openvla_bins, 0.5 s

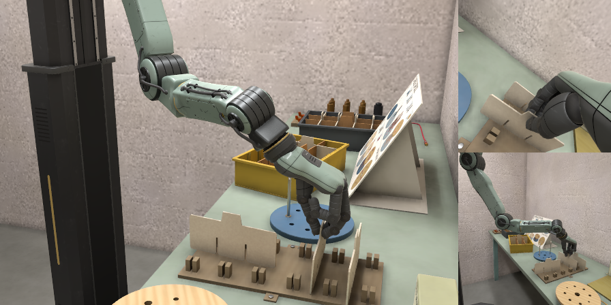R 175 141 983, 6 96 29, 95 3 -30, 0, tips 19 48 149, 30 66 150, 8 66 150, -13 49 78. Base. Camera 541, 0 -95 -31

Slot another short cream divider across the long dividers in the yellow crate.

128 96 120 128 128 128 0 128 128 128 128 127 128 128 127 128 128 129 125 128 128 128
